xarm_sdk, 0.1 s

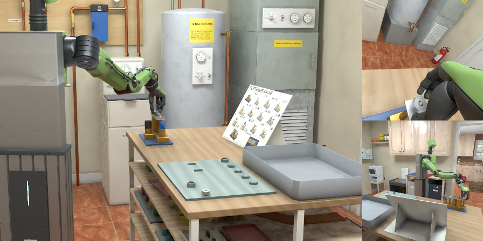R 731 -384 954, 0 1 -100, 87 -49 0, 35, tips 15 22 124, 24 72 125, 6 72 125, -10 40 66. Base. Camera -1938 -565 1401, 98 2 -18, 2 -100 0
arm.set_servo_cartesian([731.4, -384.4, 954.3, -179.8, -0.7, 60.5])
arm.set_gripper_position(313)
arm.move_thumb(14.8, 21.7, 124.4)
arm.move_index(24.3, 71.9, 125.2)
arm.move_middle(6.3, 72.2, 125.4)
arm.move_ring(-9.8, 40.3, 65.6)
base.move(0.0, 0.0, 0.0)

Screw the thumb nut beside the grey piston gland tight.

arm.set_servo_cartesian([732.7, -381.2, 954.7, -179.6, 6.3, 71.3])
arm.set_gripper_position(245)
arm.move_thumb(14.8, 26.2, 124.4)
arm.move_index(23.3, 67.4, 125.2)
arm.move_middle(6.3, 67.7, 125.4)
arm.move_ring(-9.8, 40.4, 65.5)
